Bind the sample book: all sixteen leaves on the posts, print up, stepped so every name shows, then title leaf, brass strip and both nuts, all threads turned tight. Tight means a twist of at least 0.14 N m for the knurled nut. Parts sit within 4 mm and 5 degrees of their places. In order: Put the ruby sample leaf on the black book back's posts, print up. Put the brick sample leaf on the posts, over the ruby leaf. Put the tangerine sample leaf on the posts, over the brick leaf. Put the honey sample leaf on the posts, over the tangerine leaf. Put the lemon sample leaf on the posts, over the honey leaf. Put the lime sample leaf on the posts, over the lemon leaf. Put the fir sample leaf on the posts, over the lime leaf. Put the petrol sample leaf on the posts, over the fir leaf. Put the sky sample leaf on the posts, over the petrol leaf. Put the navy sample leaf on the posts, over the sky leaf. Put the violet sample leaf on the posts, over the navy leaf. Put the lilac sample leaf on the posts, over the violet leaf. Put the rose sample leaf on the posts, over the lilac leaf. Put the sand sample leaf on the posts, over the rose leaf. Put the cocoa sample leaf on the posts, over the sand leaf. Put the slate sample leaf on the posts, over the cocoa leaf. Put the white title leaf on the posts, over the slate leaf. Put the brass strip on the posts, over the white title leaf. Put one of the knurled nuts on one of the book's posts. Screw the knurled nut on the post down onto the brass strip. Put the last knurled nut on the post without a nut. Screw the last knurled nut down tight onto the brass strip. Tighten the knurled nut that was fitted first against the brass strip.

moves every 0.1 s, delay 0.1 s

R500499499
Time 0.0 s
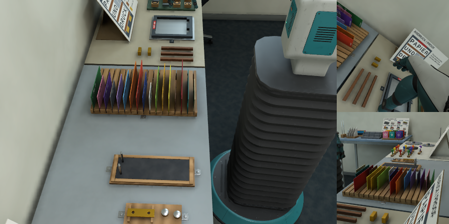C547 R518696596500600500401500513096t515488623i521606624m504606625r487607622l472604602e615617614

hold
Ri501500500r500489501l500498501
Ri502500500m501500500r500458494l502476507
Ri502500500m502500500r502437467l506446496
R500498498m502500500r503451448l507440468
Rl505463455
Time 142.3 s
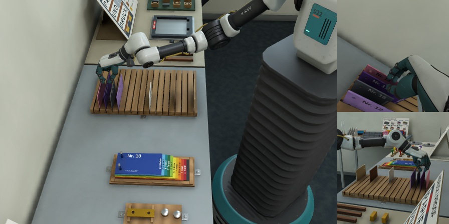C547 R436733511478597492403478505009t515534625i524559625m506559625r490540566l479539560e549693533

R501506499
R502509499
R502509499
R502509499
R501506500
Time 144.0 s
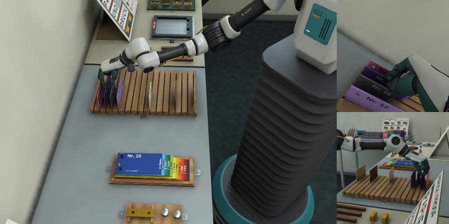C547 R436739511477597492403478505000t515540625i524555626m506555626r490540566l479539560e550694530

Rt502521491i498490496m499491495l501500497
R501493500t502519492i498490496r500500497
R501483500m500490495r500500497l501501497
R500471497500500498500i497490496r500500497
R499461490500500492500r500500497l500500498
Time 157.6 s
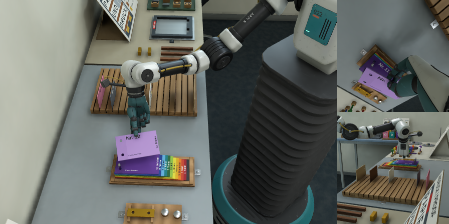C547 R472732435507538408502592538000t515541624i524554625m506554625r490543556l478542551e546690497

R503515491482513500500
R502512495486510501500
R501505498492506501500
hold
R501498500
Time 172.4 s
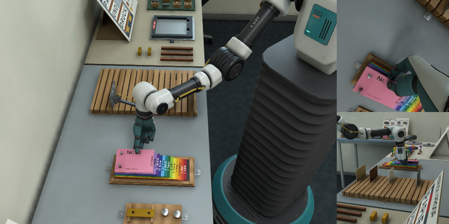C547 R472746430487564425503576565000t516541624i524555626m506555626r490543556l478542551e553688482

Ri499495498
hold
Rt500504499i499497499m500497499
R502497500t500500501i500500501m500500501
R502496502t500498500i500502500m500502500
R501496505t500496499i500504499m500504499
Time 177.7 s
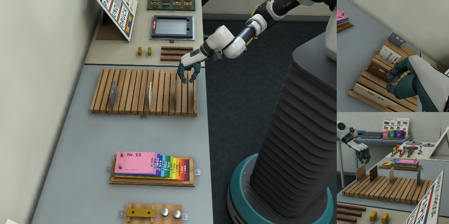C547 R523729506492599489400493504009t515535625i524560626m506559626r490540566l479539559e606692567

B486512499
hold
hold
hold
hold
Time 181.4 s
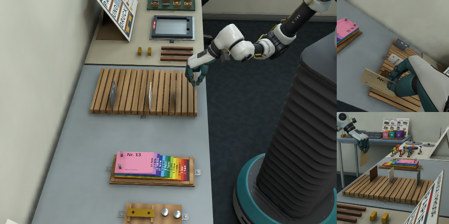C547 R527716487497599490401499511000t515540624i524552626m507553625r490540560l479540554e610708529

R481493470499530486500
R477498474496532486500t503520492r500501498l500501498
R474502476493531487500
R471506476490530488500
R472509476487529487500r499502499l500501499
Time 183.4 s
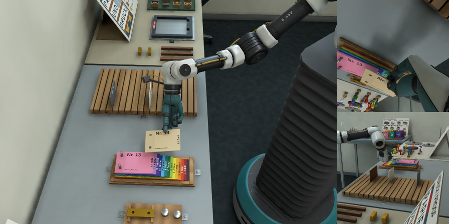C547 R498735444486518403513598516000t515540624i523553626m507553625r490543556l478542551e581692509

hold
hold
R503498501
hold
R503498500
hold
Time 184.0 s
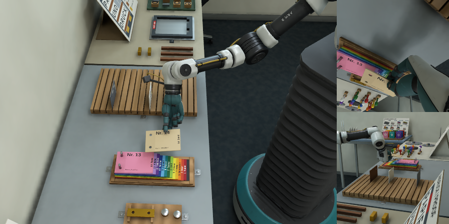C547 R498735444486518403513598516000t515540624i523553626m507553625r490543556l478542551e581692509

hold
R502498500i498491496m498491495
hold
B504499500
B512498500
B522496500
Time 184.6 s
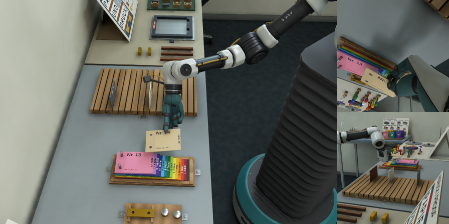C547 R498735444486518403512598516000t515540624i524553626m506553625r490543556l478542551e581692509

Ri498490496m499492496 B530494500
B536493501
B539493501
B539493500
B534494500
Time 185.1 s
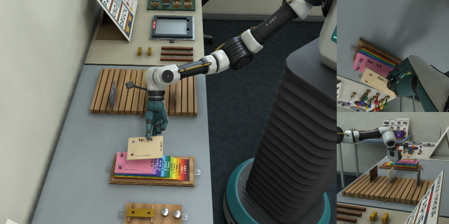C547 R481735435487518403513598516000t515540624i524553626m505553625r490543556l478542551e565692501

B527495501
B518497501
hold
hold
hold
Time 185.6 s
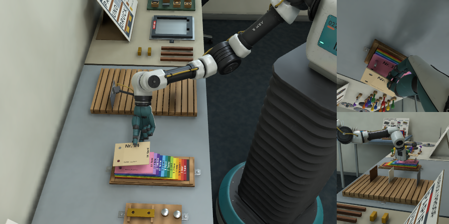C547 R472735430487518403513598516000t515540624i524553626m505553625r490543556l478542551e555693496

R501502500500501501500 B500500500
R499508498501502502500
R499511498
R500509498501501501500
R502505500501501501500
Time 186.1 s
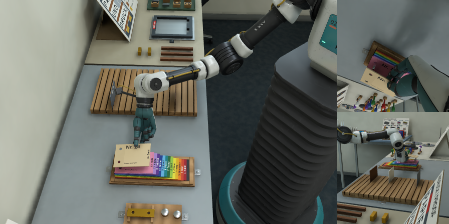C547 R472739430485519403511598517000t515540624i524553626m505553625r490543556l478542551e555693495

hold
hold
hold
hold
R501498499m500493497
hold
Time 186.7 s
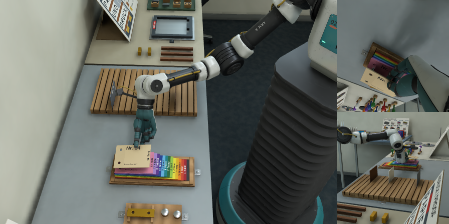C547 R472740430484519403510598518000t515540624i524553626m505553625r490543556l478542551e556693495

R500497499
R500497499
hold
hold
R501497500500499499500
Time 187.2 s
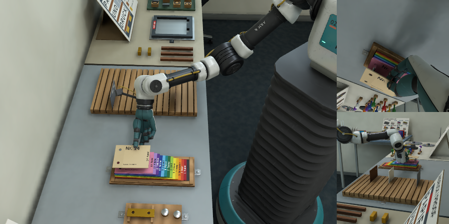C547 R471739430484519403511598518000t515541624i524553626m506554625r490543556l478542551e556693494

R501497500500498498500
R501500500
R502504500
R502505500
R502505500
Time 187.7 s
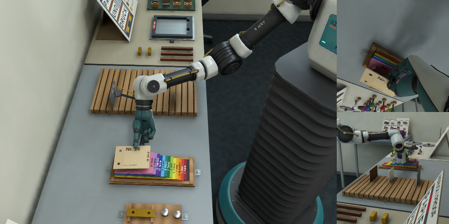C547 R472741430486519403512598518000t515541624i524553626m506554625r490543556l478542551e554692493

R501505500
R501505500
R501502500
R502500500
hold
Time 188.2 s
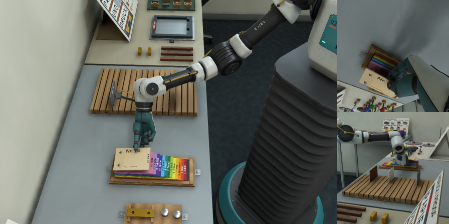C547 R471743430486519403512598518000t515541624i524553626m506553625r490543556l478542551e554691492

hold
R502496500
R502492500
R501489500
R501488500
Rm500491496
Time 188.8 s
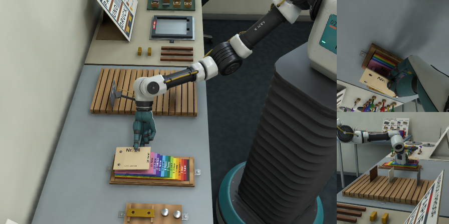C547 R472742430486519403512598518000t515541624i524553626m506554626r490543556l478542551e554692493

hold
hold
hold
R501496500501500499500
R502496500501499498500
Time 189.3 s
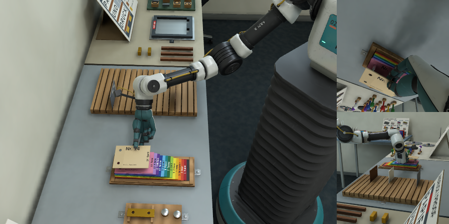C547 R471740430486520403512598518000t515541624i524553626m506554626r490543556l478542551e554692494

R502499500
R502503500
R501504500
R501505500
R502505500
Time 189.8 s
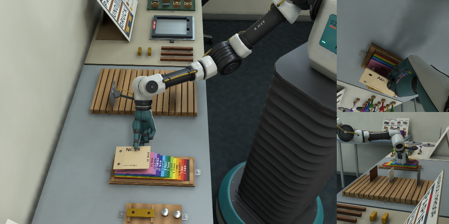C547 R471742430487520403514597519000t515541624i524553626m506554626r490543556l478542551e553691493

R502504500501500500500
R501501500
R501499499
hold
hold
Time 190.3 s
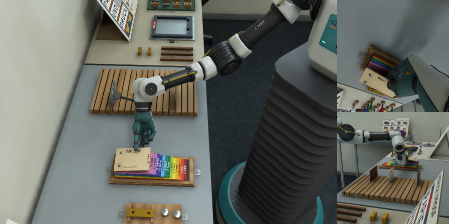C547 R472744430487521403514597520000t515540624i524553626m506553626r490543556l478542551e553690491

hold
R502498500501500500500
R502499500506500501500t503516494i498492498m499493496
R502499499512499501500t502514495i498493498
R502498498515499501500t502513495i498494498m499494497
R501498497516500501500t502512496m500495498
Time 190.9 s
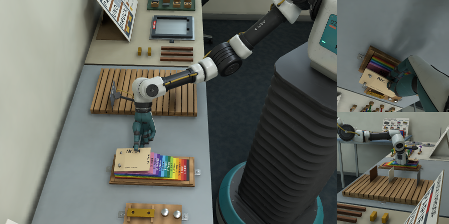C547 R472744430488529405513595528000t515540624i524553626m506553625r490543556l478542551e553690489

R501498498516500502500t502511496i499495498m500496498
R502497498517500502500
R502497498517500501500t502510497
R501497497516500501500t502509497m499494497
R502497498515500501500
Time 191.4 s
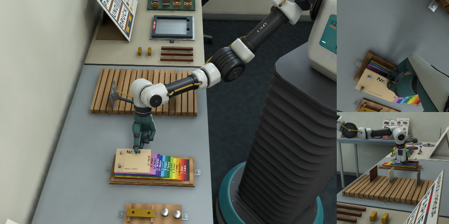C547 R472745430487555417511584554000t515540624i525553626m506554626r490543556l478542551e553687479

R502497498514500501500t502509497
R502498498509500501500
Rm500495497
Rt502508497
hold
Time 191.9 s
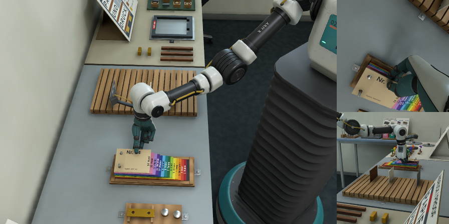C547 R472745430487569429510573568000t516540624i525555627m506554626r490543556l478542551e553684472

hold
R501497500t501504499i499496499m500497499
R501496500t500500501i500501500m500500501
R501496503t500498500i500502500m500502500
R501498506t500496500i500504500m500504499
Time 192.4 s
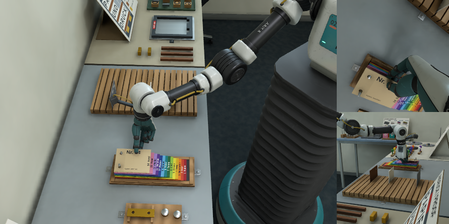C547 R472745430487569429510573568002t516539625i525556627m506556627r490543556l478542551e553684472

R498503508t500496500i500504500m500504499
R495507508t500497500
R494508505t500499500i500502500
R495507501i499502500r500500501l500500501
R498503498i499501499r500499502l500499501
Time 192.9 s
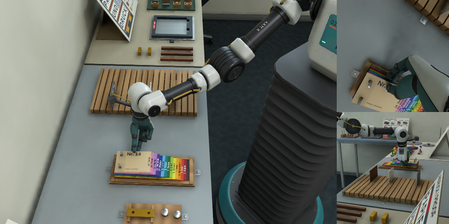C547 R469748433487569429510573568010t515535624i525560627m506560626r490543556l478542551e551682473

R502499499501499500500i499499499r500498506l501498505
R505490504503495500500m500500499r500499504l501497505
R505481511505490500500l501499505
R505472520508484501500r500500502l500500504
R508468527510479502500i500499500
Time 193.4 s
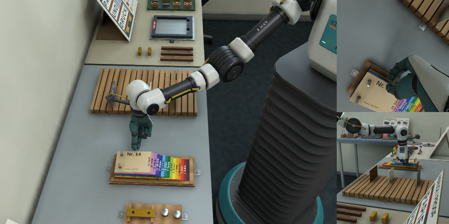C547 R470744436494572431503569572010t515535624i524560626m506560625r490541561l478539557e550681473

R512463535512475504500r500500502
R517462542514471505500r500500502l501500501
R521463548515469507500m500499500r500500502
R523467552514468508500r500500502
R525474553514467510500
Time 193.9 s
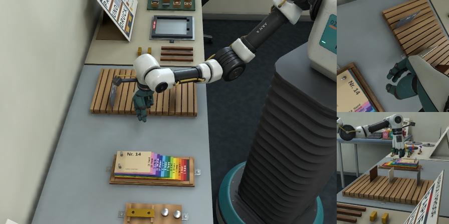C547 R478727457514587453461549578009t515535624i524559626m506559625r490541564l479539559e555691485

R526480553513467512500r500499501
R525489553512468514500
R523495550510468514500r500499501
R521502544508470514500
R518506537506473514500
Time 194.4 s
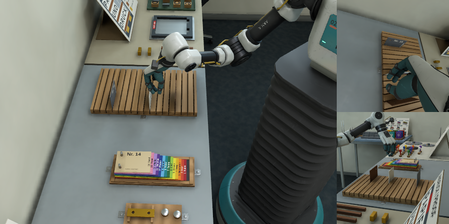C547 R490721485512598481415519549009t515535624i524559626m506559625r490540566l479539559e568701516

R514510531505476513500
R511512525503478512500
R507513519502481511500
R505512513501484509500
R503508507500490505500
